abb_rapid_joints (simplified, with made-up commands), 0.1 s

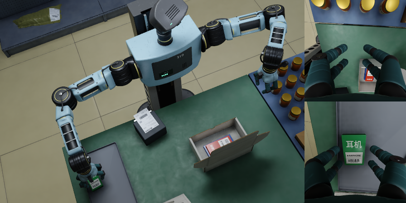R joints 110 94 -111 94 -92 89 84, 383 -541 828, 0 0 -100, -9 100 0, 61, tips 19 -39 131, 19 38 131, -19 38 131, -19 -38 131. L joints 119 78 -96 118 -74 107 42, 379 323 980, 0 0 -100, 100 0 0, 32, tips 18 24 131, 19 -24 131, -19 -24 131, -19 25 131. Torso joints 575. Base. Camera 1022 -327 2368, -50 11 -86, 39 91 -12
T_ROB_R: MoveAbsJ [110.3,94.4,-111.4,93.8,-91.6,89.0,84.3], v10, fine, tool0;
T_ROB_R: g_MoveTo 60.9;
T_ROB_R: Set_thumb [18.6,-39.0,130.9];
T_ROB_R: Set_index [18.6,38.1,131.3];
T_ROB_R: Set_middle [-18.6,37.8,131.1];
T_ROB_R: Set_ring [-18.6,-38.0,131.2];
T_ROB_L: MoveAbsJ [119.4,77.9,-95.8,118.1,-73.6,107.0,42.4], v10, fine, tool0;
T_ROB_L: g_MoveTo 31.7;
T_ROB_L: Set_thumb [18.4,24.2,130.9];
T_ROB_L: Set_index [18.6,-23.7,131.3];
T_ROB_L: Set_middle [-18.6,-24.1,131.0];
T_ROB_L: Set_ring [-18.6,24.5,130.9];
Set_torso [575.3];
Set_base [0.0,0.0,0.0];

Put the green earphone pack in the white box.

T_ROB_R: MoveAbsJ [108.4,94.5,-112.7,94.6,-91.8,85.6,84.9], v150, fine, tool0;
T_ROB_R: g_MoveTo 64.3;
T_ROB_R: Set_thumb [18.6,-40.4,130.8];
T_ROB_R: Set_index [18.6,40.4,131.2];
T_ROB_R: Set_middle [-18.6,40.2,131.0];
T_ROB_R: Set_ring [-18.6,-40.2,131.1];
T_ROB_L: g_MoveTo 32.0;
T_ROB_L: Set_thumb [18.4,23.6,131.1];
T_ROB_L: Set_index [18.6,-24.0,131.3];
T_ROB_L: Set_middle [-18.6,-24.8,131.4];
T_ROB_L: Set_ring [-18.6,24.6,131.3];
Set_base [-0.1,-0.1,0.0];
